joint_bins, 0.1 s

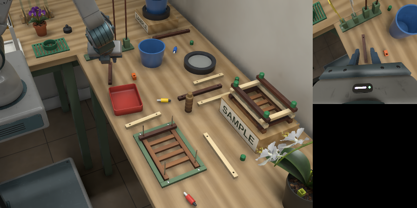R joints 7 25 -6 138 -101 -36 -152, 440 40 89, 24 50 -83, 91 -41 2, 33. Torso joints 539. Base. Camera 129 -933 828, 34 64 -69, 89 -46 1

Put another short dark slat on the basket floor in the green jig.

129 132 129 127 131 128 122 76 128 128 128 128
